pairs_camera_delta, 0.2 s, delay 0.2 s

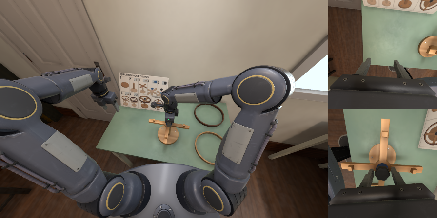R 32 76 671, 0 62 79, 6 -78 62, 51. L -306 -2 639, 0 62 78, 98 14 -11, 67. Base. Camera 762, 0 -62 -79

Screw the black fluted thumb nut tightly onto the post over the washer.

R: position x=+0 y=+0 z=+0 rotation rx=+0.2 ry=-10.4 rz=-13.4 grip=-19 | L: position x=+0 y=+0 z=+0 rotation rx=+0.0 ry=+0.0 rz=-0.1
